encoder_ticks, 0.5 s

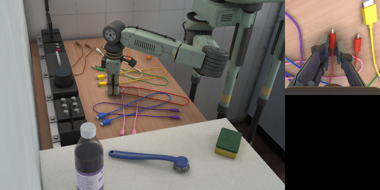R joints -74 101 79 113 -104 -96 -18, 649 121 29, 0 0 -100, -39 -92 0, 12. Torso joints 579. Base. Camera 931 1130 714, -31 -77 -56, -94 33 7
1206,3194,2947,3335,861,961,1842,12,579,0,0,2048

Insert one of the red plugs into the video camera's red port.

1264,3240,2949,3199,835,937,1747,0,578,0,0,2048
